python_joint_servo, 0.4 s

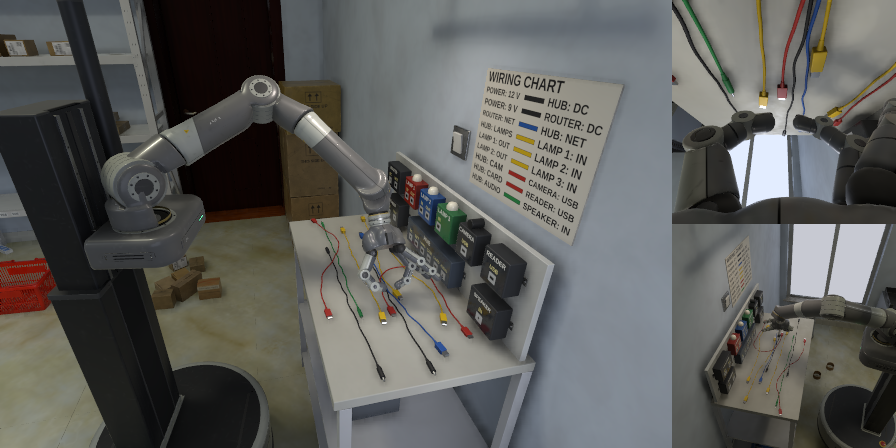R joints -42 63 -51 92 12 43 -27, 687 -59 66, 14 -48 -86, 98 20 4, 22, tips 0 -23 158, 30 125 157, 0 21 160, -30 124 157. Torso joints 780. Camera 507 -860 671, 4 89 -45, 100 -4 -1
arm.servo_j([-0.729, 1.103, -0.886, 1.613, 0.210, 0.747, -0.480])
arm.gripper.move(0.022)
arm.move_thumb(0.000, -0.023, 0.158)
arm.move_index(0.030, 0.125, 0.157)
arm.move_middle(0.000, 0.021, 0.160)
arm.move_ring(-0.030, 0.124, 0.157)
torso.move(0.780)

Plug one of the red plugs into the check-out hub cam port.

arm.servo_j([-0.721, 1.119, -0.875, 1.608, 0.218, 0.733, -0.471])
arm.move_thumb(0.000, -0.024, 0.158)
arm.move_ring(-0.030, 0.125, 0.157)
